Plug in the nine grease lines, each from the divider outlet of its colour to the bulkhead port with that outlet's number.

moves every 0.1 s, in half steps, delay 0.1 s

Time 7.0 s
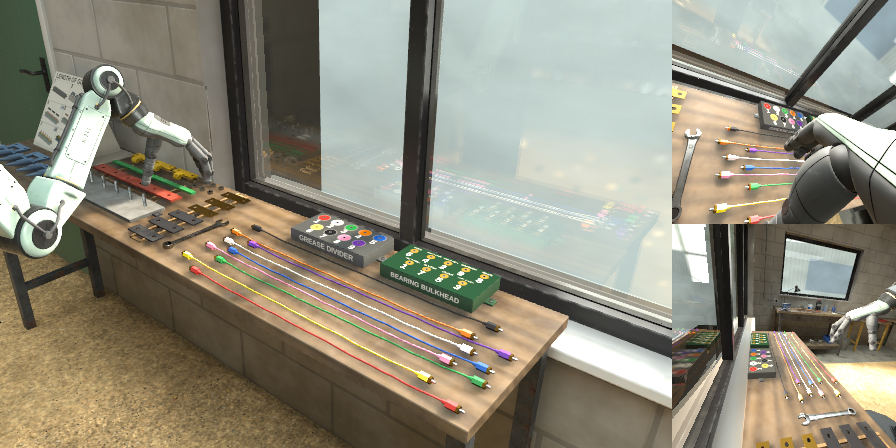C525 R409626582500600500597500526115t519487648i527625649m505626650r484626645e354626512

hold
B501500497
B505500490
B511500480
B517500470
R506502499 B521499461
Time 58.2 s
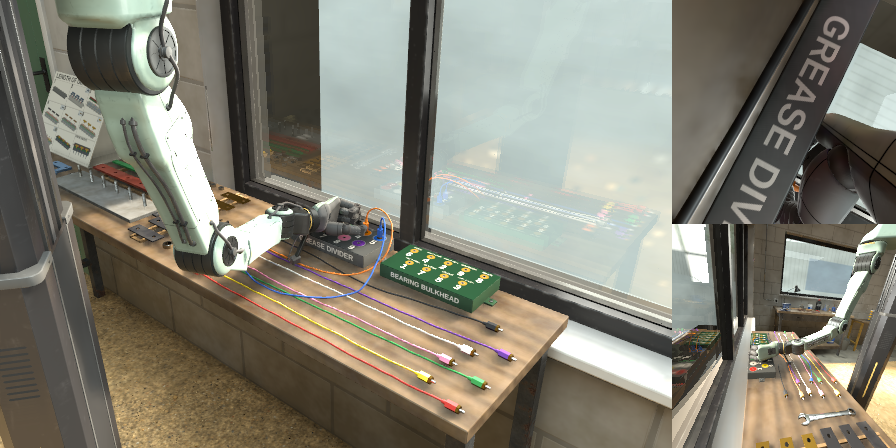C525 R524672607597522499501500600000t519542629i524568632m508554576r486552567e443630500

R503526492
hold
R503524492
hold
R503522492502502494500
R502514494
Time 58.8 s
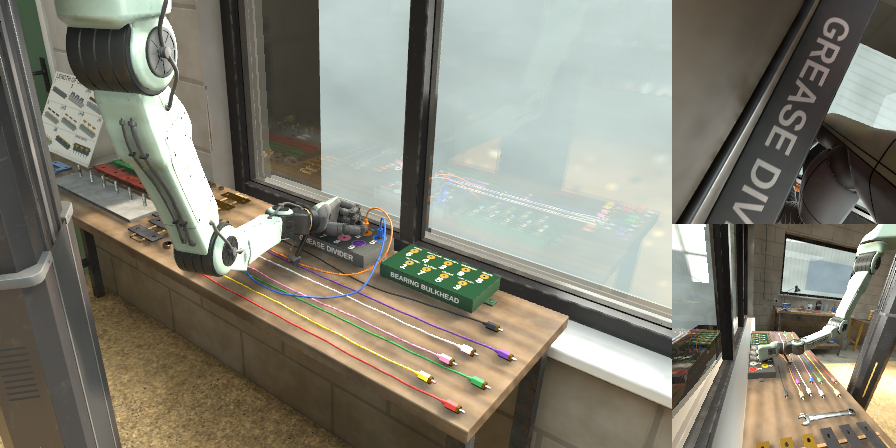C525 R524673607597523499501500600000t518543628i524568632m508554576r486552567e443630500

R501504498
R501500498
R500496500
hold
hold
Rt506524485i505475482
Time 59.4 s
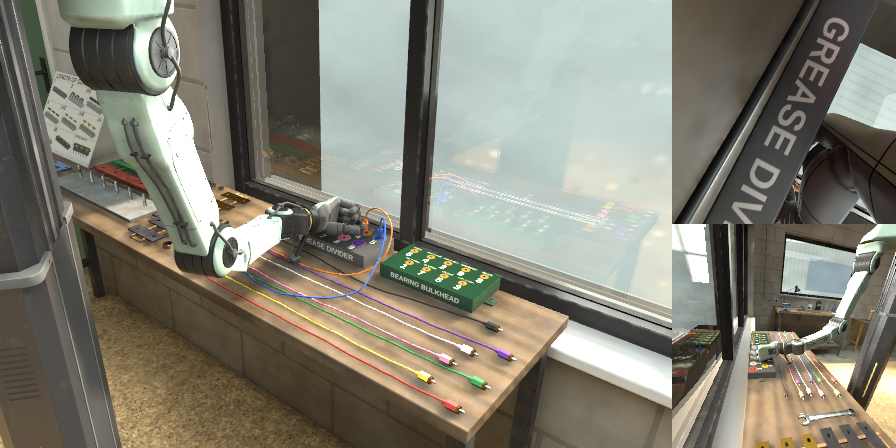C525 R524672607597523499501500600000t518543629i525568632m508554576r486552567e443630499

Rt502509496i501491495
R502496501t500499500i500501500
hold
Rt500499500
Ri500502500
Rt499497500i499504500
Rt501494499i499509499m500499504r500499503
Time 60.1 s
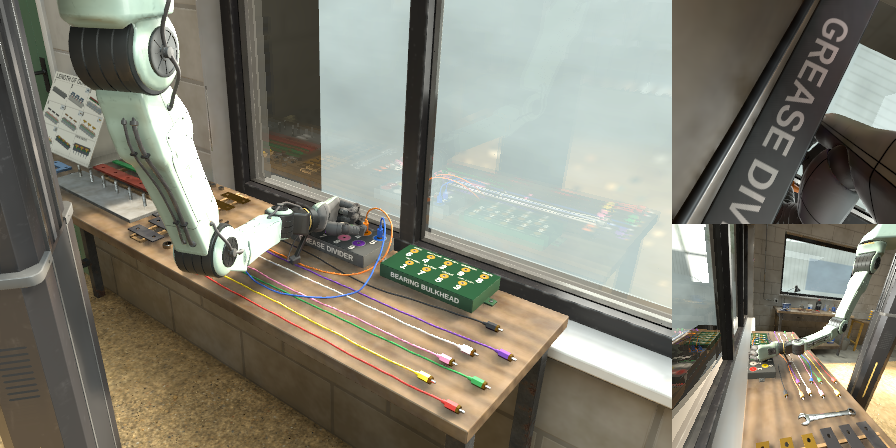C525 R524672608598522500501500600002t519541629i525569632m508554576r486552567e443630499

Rt502489501i499509499m500498508r500499506
Rt503492500i499506499m500498509r500499507
Rt502498500m500499508r500499507
Rt502503499m500500506r500499506
Rt501503500r500498505
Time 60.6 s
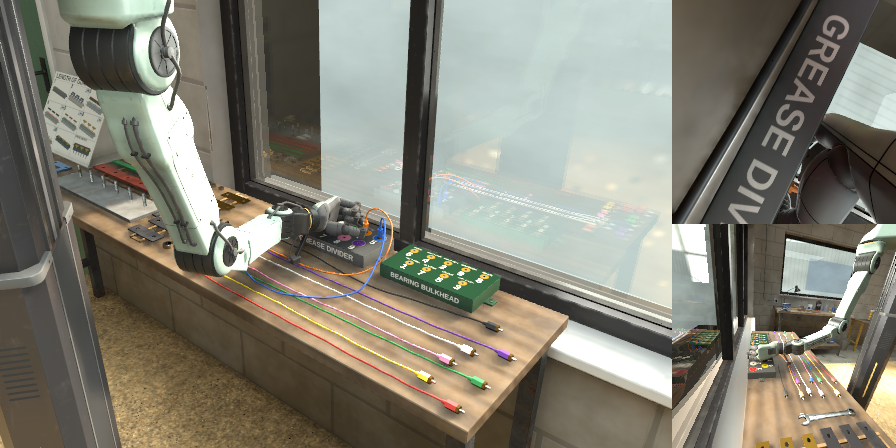C525 R524672608598522499501500600016t521531629i523579631m508552584r486550574e443630500

R498500499m500501502r500499503
R493500500
R481498499m500500501
R467490498503504500500
R451474496504512505500
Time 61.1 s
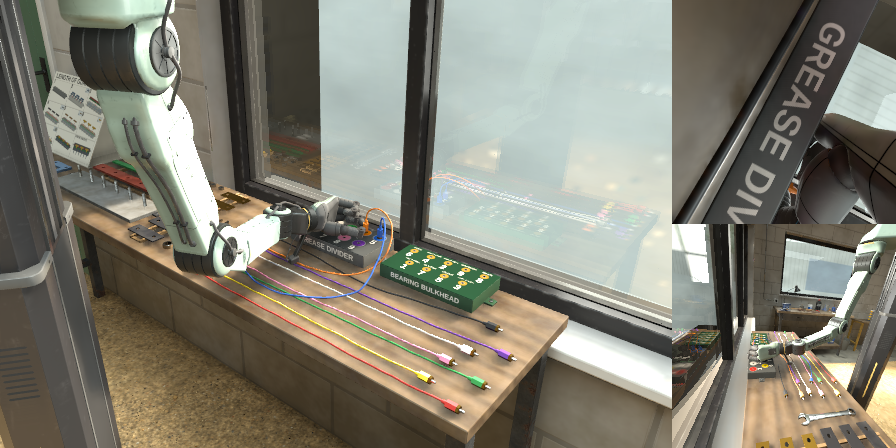C525 R523672608598522499501500600013t522534629i523579631m508553589r486549580e442630499

R444460492506522512500
R461448479509538521500
R483440465513552529500
R508444449518562533500
R528450431523570534500
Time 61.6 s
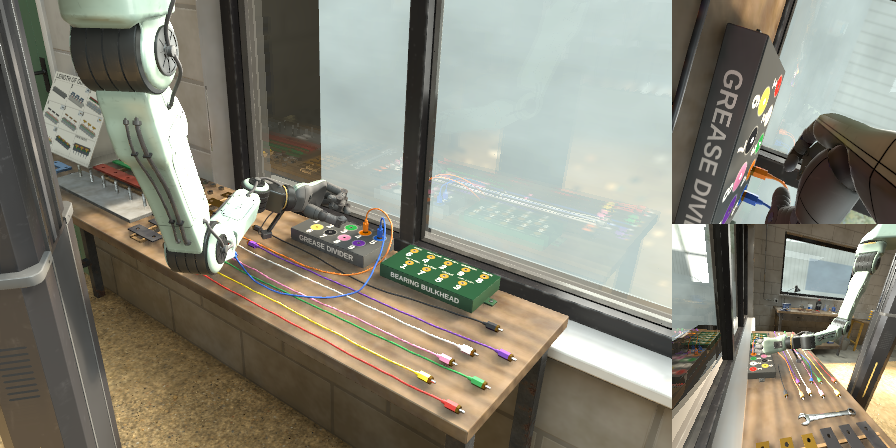C525 R512662603592534480523495597013t522534629i523579631m508552589r486549580e438629502

R543458417528574530500
R551466409528576526500
R558474404531576522500
R563480400531576518500
R565488397533576512500
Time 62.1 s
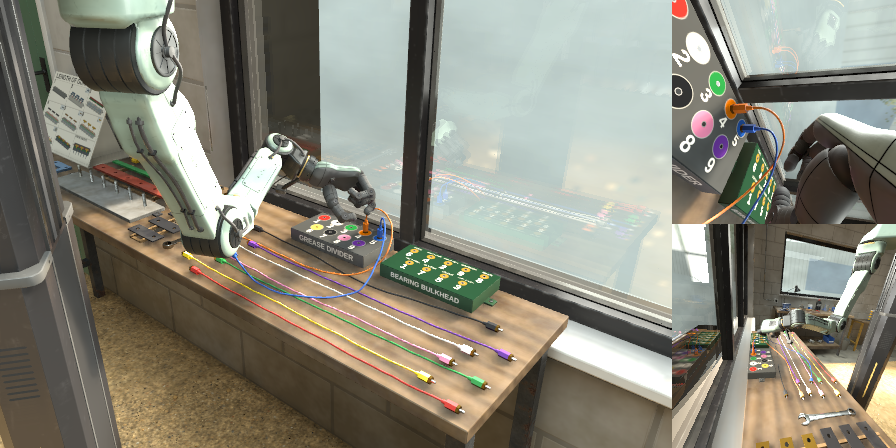C525 R519653581551566445579489560013t522534629i523579631m508552589r486549580e445625510

R565492397534576507500
R566496395536576501500
R568502393537576497500
R569508395535576493500
R569510395534576487500
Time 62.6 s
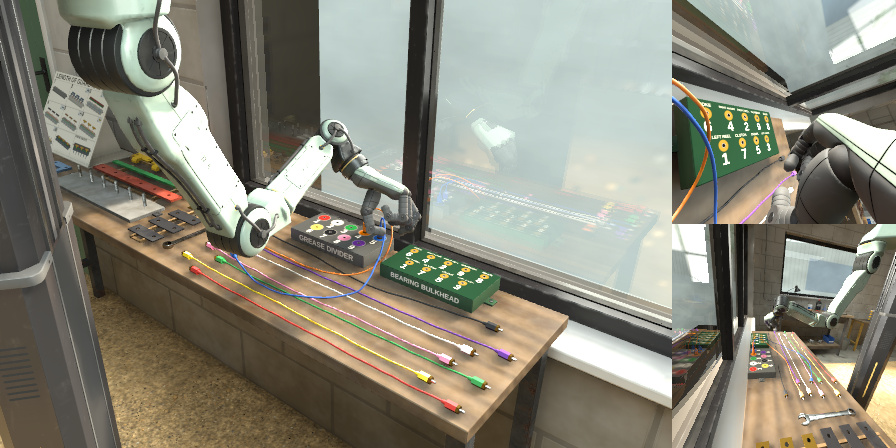C525 R536652550503589455598488483013t522534629i523579631m508552590r486549580e459623507

R569514395530576482500
R568520396528574478500
R568524399524574473500
R567528401521574471500
R567532405518574469500
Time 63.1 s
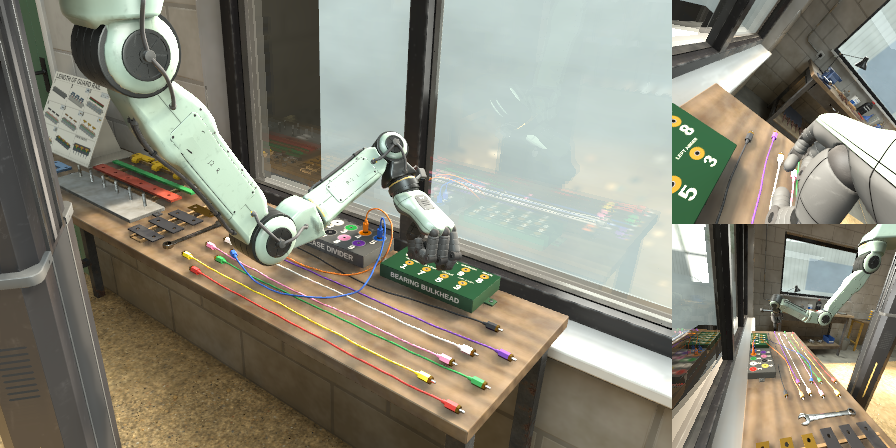C525 R553656526497598483565489425013t522534629i523579631m508552590r486549580e471622499

R565538407514574468500
R561542413509572467500
R555546421506570467500
R546544437506560472500
R535542451505548476500
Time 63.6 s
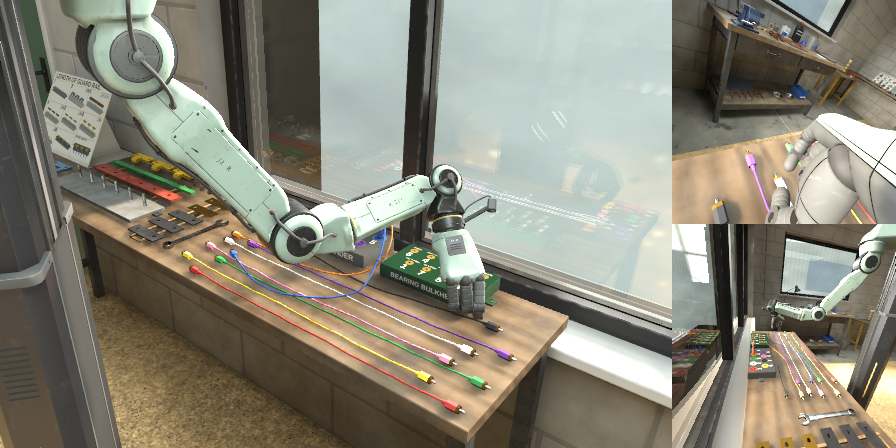C525 R573668499521597492491493401013t522534629i523579631m508552590r486549580e484617494

R524538468503536482500
R514530481504526488500
R509518491503514492500
hold
R499500502500500500500
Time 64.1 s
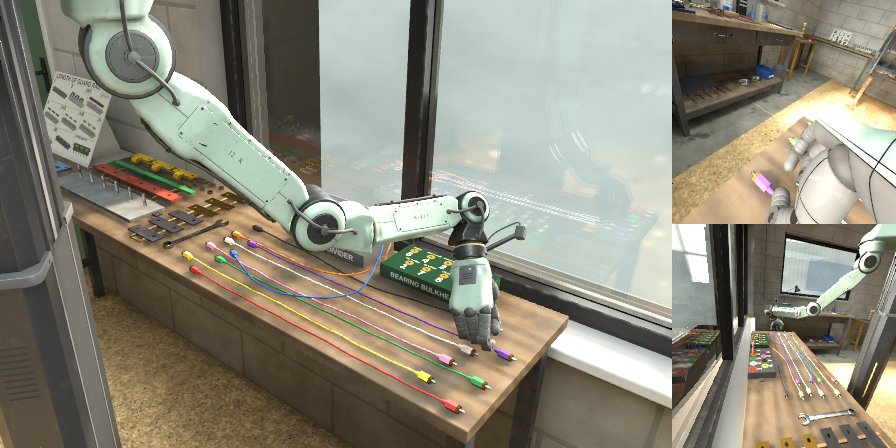C525 R580677491532594487460500408013t522534629i523579631m508552590r486549580e493611493

hold
hold
hold
R513508492
R525518486499498502500
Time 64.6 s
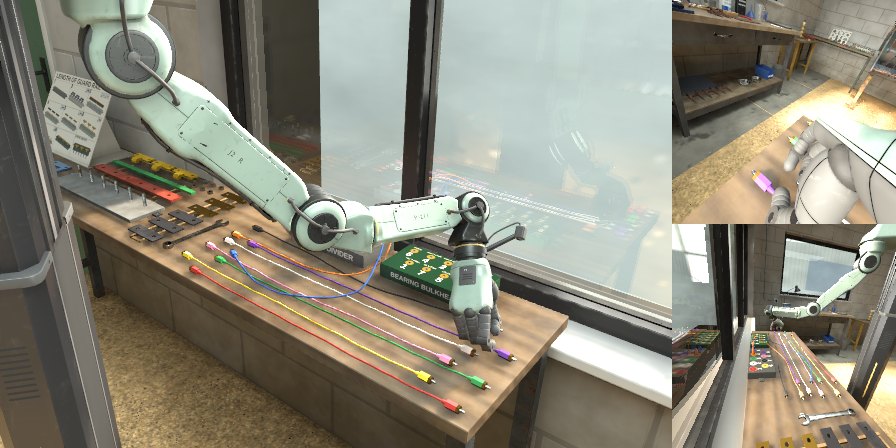C525 R580678491532594487460500408013t522534629i523579631m508552589r486549580e493611493

R527524487
R521526491500498500500
R512522494
R504516498
R500508500
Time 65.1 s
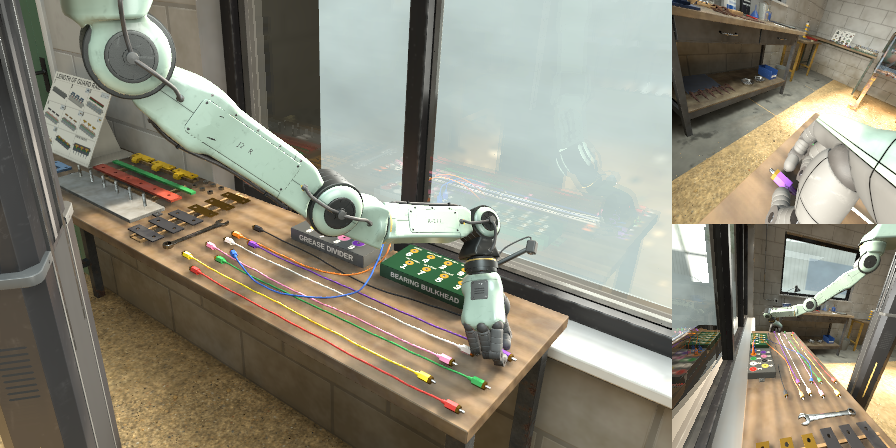C525 R585684488531594486461500408013t522534629i523579631m508552590r486549580e500604494

hold
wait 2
Rt500501500i500498500
Rt500505500i501494500
hold
Ri501494500
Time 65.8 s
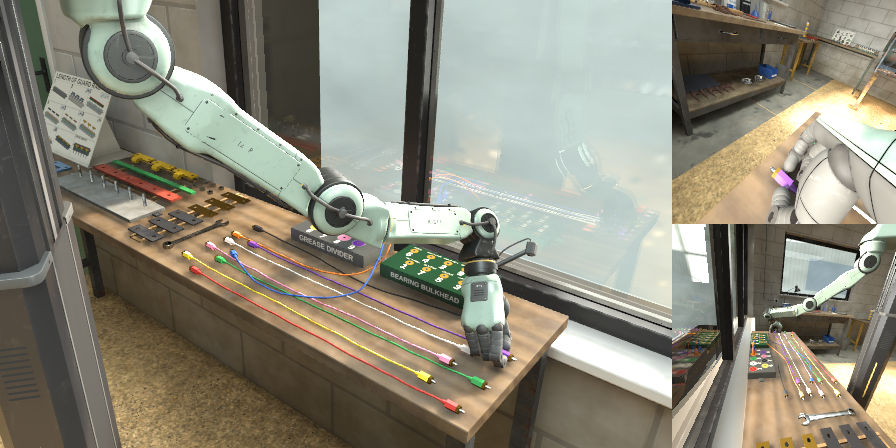C525 R585685488531594487461500408011t522535629i523577631m508552589r486549580e501604494

Ri501494500
Ri501494500
Rt500497500i500499499
Rt500501499i500498498m500500499r500500499
Rt501502498m500500497r500500497
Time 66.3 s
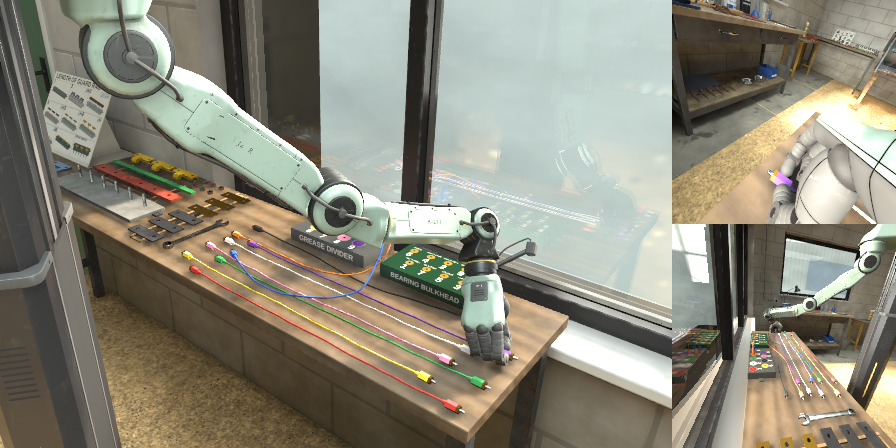C525 R585685488531594487461500408004t522538629i525570631m508552590r486549580e500604494

R500498500t500504498i500495498m500500496r500500496
R500494500t500503499m500500496
R500488500t500503500i501496499m500500496r500500497
R500482500t501504499i501496499m500500496r500500497
R500476500t500504499m500500496r500500497
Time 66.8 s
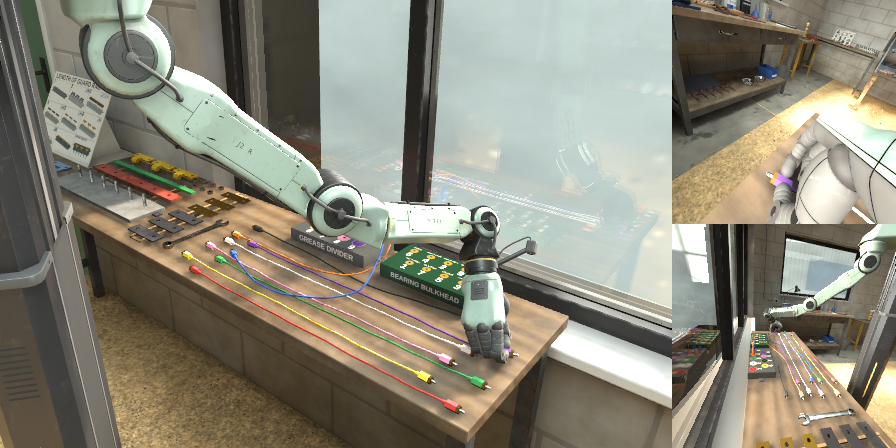C525 R585683488531594487461500408002t522539628i525567630m508552585r486549575e500605494

R500472500t500503499i500497499m500500496r500501497
R500482500m500501497r500501497
Rr500501498
Rr500501499
hold
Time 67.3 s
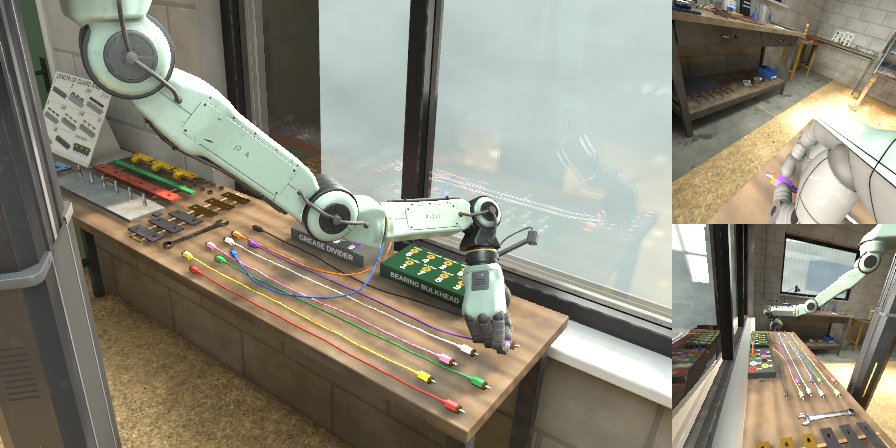C525 R585679488531594487461500408002t522539628i525567631m508553579r486550570e498607493

R500496500500498500500t501504499i501496498
R500484503496488502500t501507497i501493496
R498470506495476504500t501509496i502491495m500500499r500501499
R492458514495464506500m500500498r500501498
R484454518493458510500t501512495i502489494
R477452525492452514500t501513495i502488494m500501498
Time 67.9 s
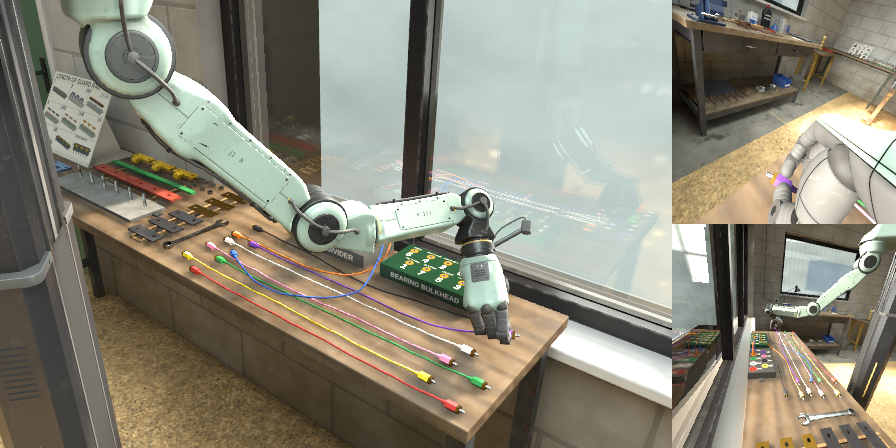C525 R584673490530595489478496403001t522540629i525567631m508553578r486551569e492613492

R470454535493446517500t501513494i502488493
R463454540491442519500t502514493i503487492m500500501
R455456549489438522500i503486491r500500501
R448460554487434525500t502514493
R443464562483430527500t502515493i500485491
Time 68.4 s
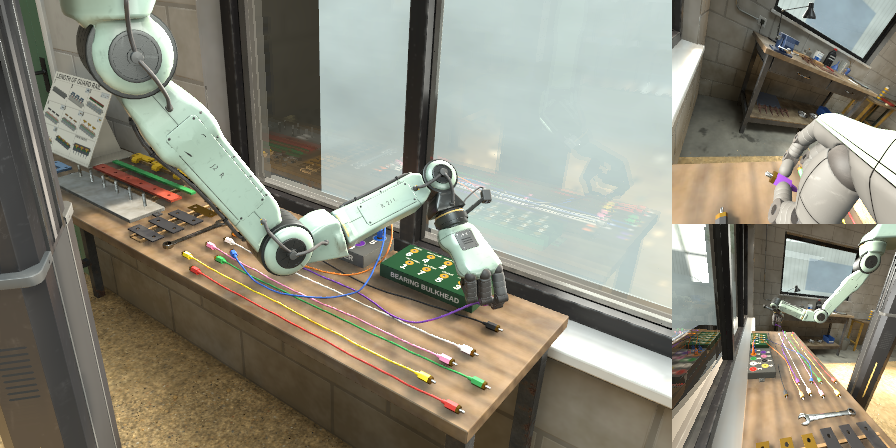C525 R576661498520598495524490403001t522541629i527567631m508554577r486551568e477622490

R439466570480430528500t502515492i501485490
R435470576476430527500
R434474578472430524500t503517491i503484489
R434478581469432519500
R432482584465432517500t503518491i503483489
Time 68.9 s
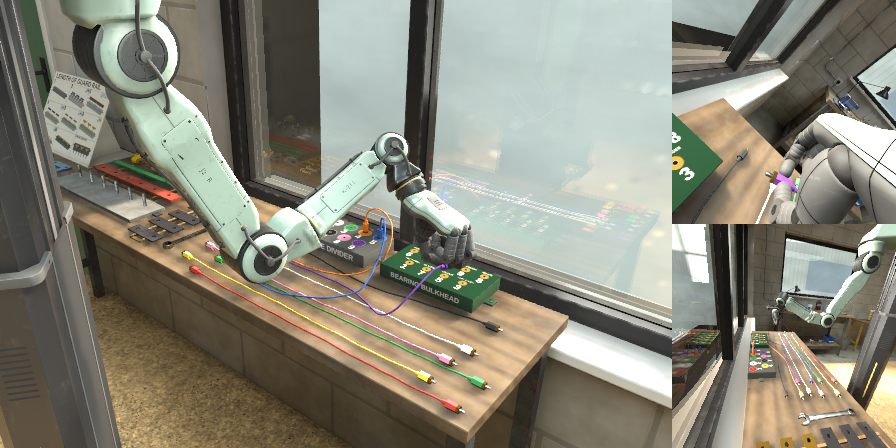C525 R559652517502598482581487442000t522541629i526567631m508554578r486551569e465627492

R432488587463432513500
R434490588463432507500t503519490i504482488m500500499r500500499
R434494591463432500500
R435498593462432495500t503520489i504481487
R435502593463432490500
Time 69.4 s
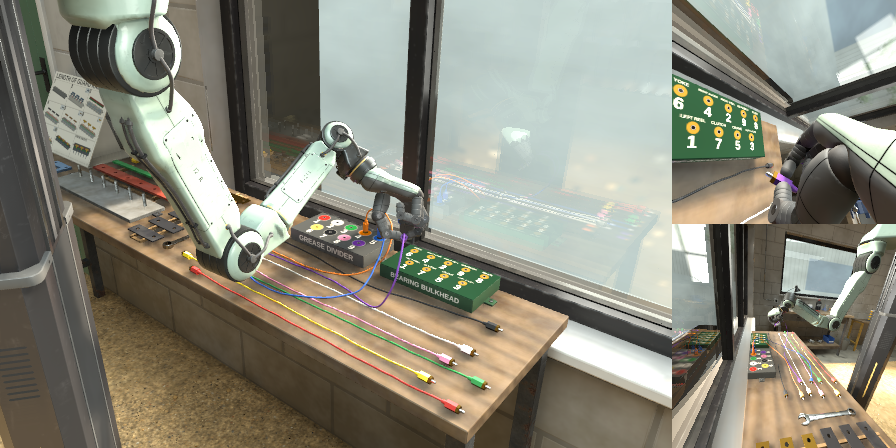C525 R539646542518585450598488515000t522541629i525567631m508554577r486551569e453629496

R438506596466432485500
R441512595470432480500
R443518595470432476500
R450524592473432473500
R457530590477432471500m500501499r500500499
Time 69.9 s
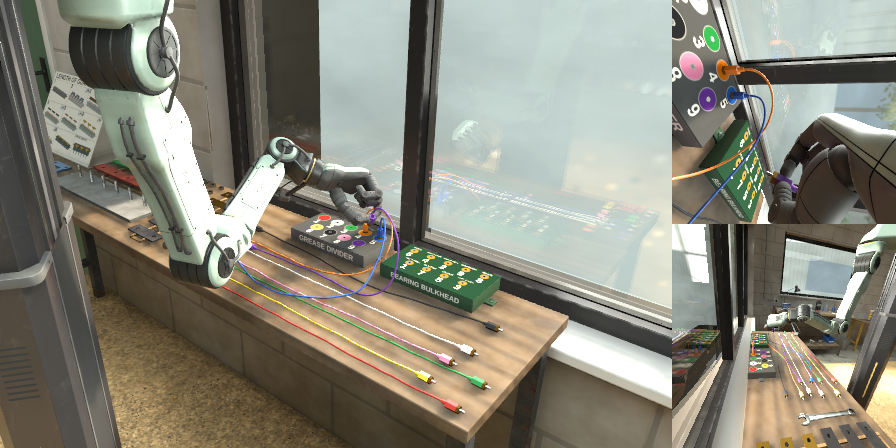C525 R525647565559563449571490569000t523541629i525567631m508554577r486551568e441632493

R468540578480436470500
R479546566484442471500
R493550547489450475500
R505550531490460480500
R511542515492474487500
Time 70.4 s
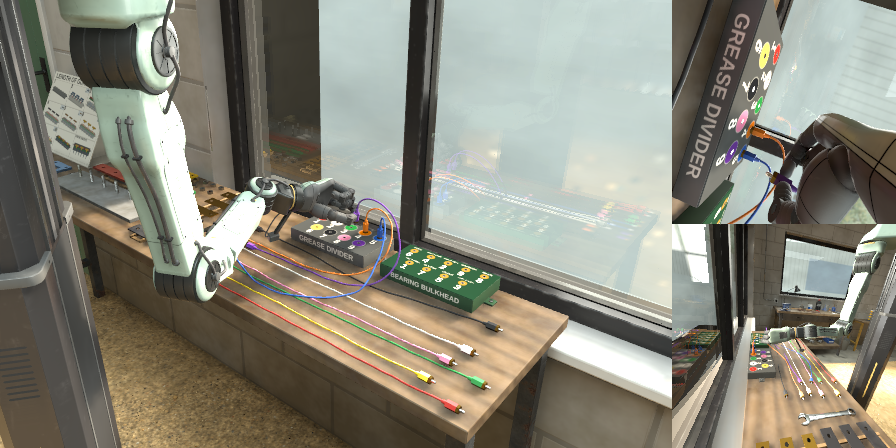C525 R517655589593533484519496598001t523541629i525567631m508554576r486551568e437635484

R512532504496486492500
R510518500500492497500t502518490i503482487
R506506499t502514493i503485490m500500499r500501499
Rt501510496i501489493m500500498r500501498
Rt501509496i501490494m500500499r500501499
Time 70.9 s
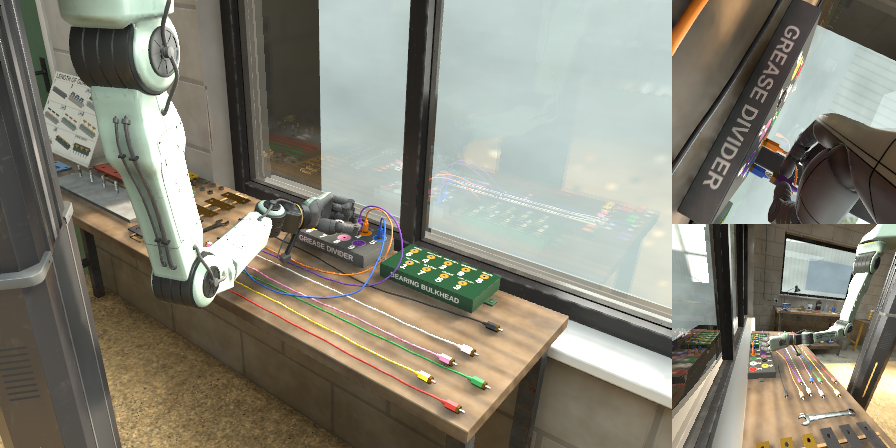C525 R519663592597523499501500600001t523541629i525567631m508555576r486552567e437635482

Ri502490494
Rr500500501
hold
hold
hold
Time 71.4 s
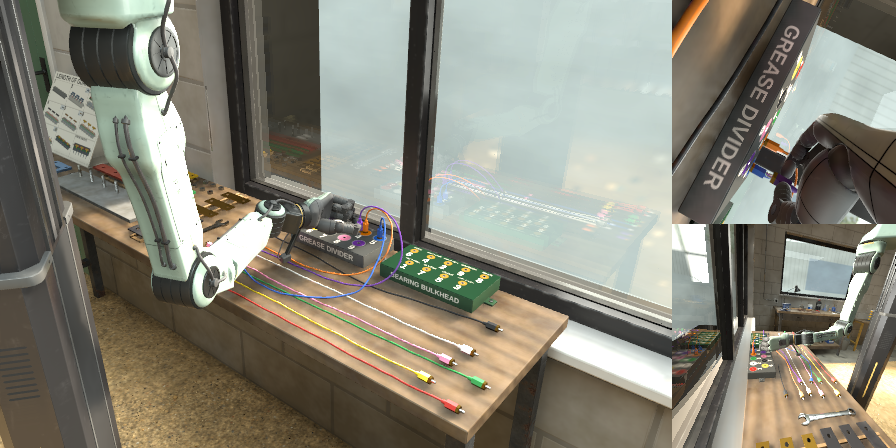C525 R519663592597523499501500600001t522540629i525567631m508555575r486552567e437635481

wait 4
R499512502498500499500
R499524502500500497500
R499526502
R499522502
R499518502
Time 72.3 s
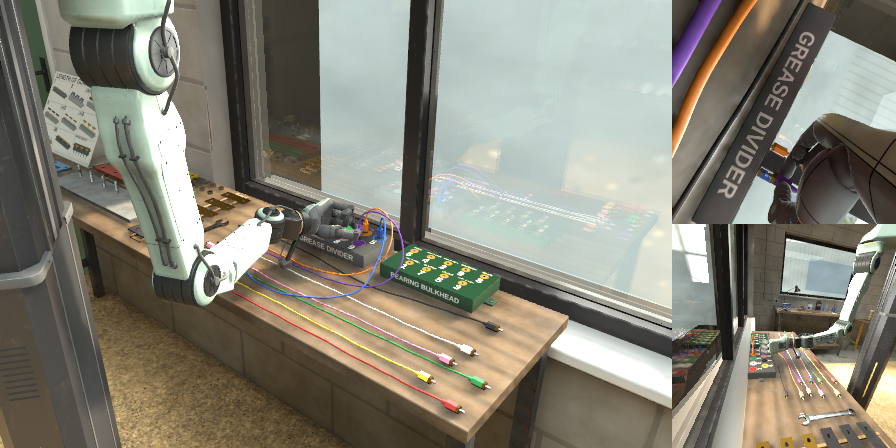C525 R519667593598522499501500600001t522540629i525567631m508555575r486552567e438635482

R500514500
R500512500
R498512499t502511495i503488492m500500501
Rt503513494i503486491
R501508498t503515493i503484490
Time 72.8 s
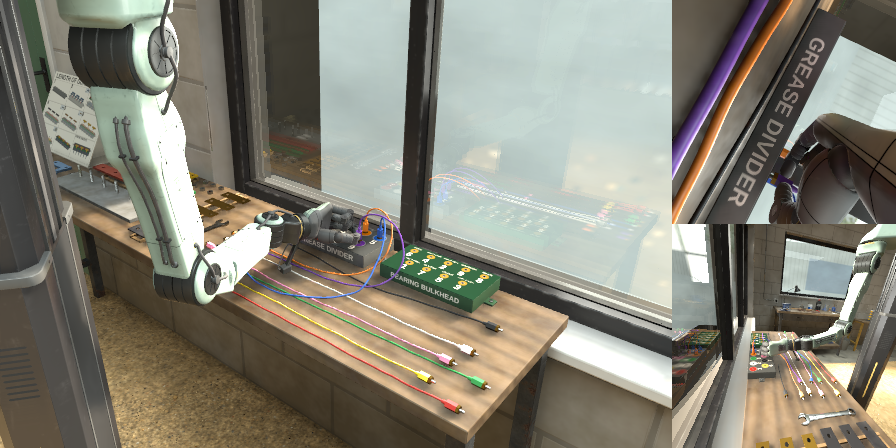C525 R519670593598522499501500600001t521540629i526567631m508554575r486552567e438635483

Rt504517491i502483488
Rt504519490i503481487
Rt505521489i504481486
hold
R501506498t506529482i506473478r500499501
